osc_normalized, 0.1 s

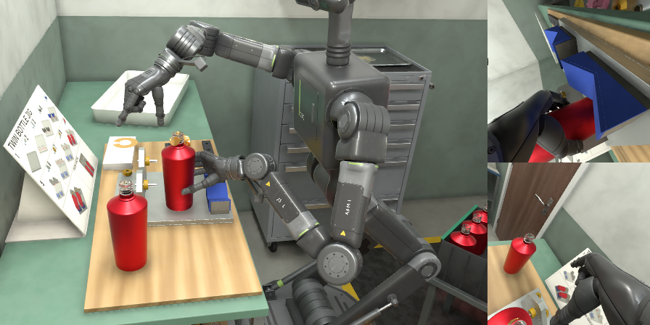R 544 59 284, 18 10 -98, 86 47 21, 71, tips 15 -12 123, 15 105 124, 7 43 74, -10 40 66, -21 39 60. L 441 58 101, 93 9 -35, -9 100 2, 71, tips 16 -8 124, 22 -93 126, 5 -94 125, -12 -95 121, -28 -102 104. Base. Camera 554 1194 762, -21 -86 -46, -98 21 5

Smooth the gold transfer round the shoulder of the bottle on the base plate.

[0.000, -0.002, 0.000, 0.000, 0.000, 0.000, -0.48, 0.000, 0.000, 0.000, 0.000, 0.000, 0.000, 0.000, 0.000, 0.000, 0.000, 0.000, 0.000, 0.000, 0.000, 0.000, 0.000, 0.003, 0.002, -0.003, 0.002, 0.098, -0.17, 0.000, 0.000, 0.000, 0.000, 0.000, 0.000, 0.000, 0.000, 0.000, 0.000, 0.000, 0.000, 0.000, 0.000, 0.000, 0.000, 0.000, 0.000]
